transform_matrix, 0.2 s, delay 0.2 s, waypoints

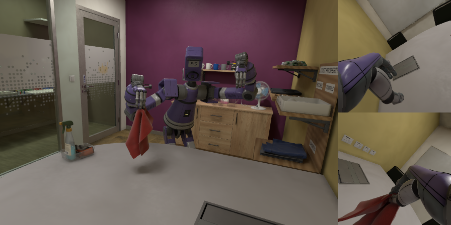R 479 -468 392, 44 -8 -90, 90 -3 44, 0, tips 15 39 125, 21 51 126, 4 51 126, -13 47 121. L 499 118 513, 15 -10 -98, -82 54 -18, 47, tips 15 -16 124, 21 -78 125, 4 -78 125, -12 -78 121. Base. Camera 1554 -690 617, -92 32 -22, 32 95 4
right matrix: 0.061 0.898 0.435 0.479 0.996 -0.029 -0.082 -0.468 -0.061 0.438 -0.897 0.392; gripper: 0.000; thumb: 0.015 0.039 0.125; index: 0.021 0.051 0.126; middle: 0.004 0.051 0.126; ring: -0.013 0.047 0.121
left matrix: -0.548 -0.822 0.152 0.499 -0.836 0.539 -0.102 0.118 0.002 -0.183 -0.983 0.513; gripper: 0.047; thumb: 0.015 -0.016 0.124; index: 0.021 -0.078 0.125; middle: 0.004 -0.078 0.125; ring: -0.012 -0.078 0.121
base: 0.000 0.000 0.000

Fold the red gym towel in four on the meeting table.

right matrix: 0.062 0.898 0.435 0.478 0.996 -0.029 -0.082 -0.467 -0.061 0.438 -0.897 0.392; thumb: 0.021 0.081 0.101; index: 0.018 0.025 0.112; middle: 0.005 0.037 0.118
left matrix: -0.549 -0.822 0.151 0.499 -0.836 0.541 -0.092 0.118 -0.006 -0.176 -0.984 0.513; thumb: 0.015 -0.017 0.124; ring: -0.013 -0.079 0.121
base: 0.000 0.000 -0.002
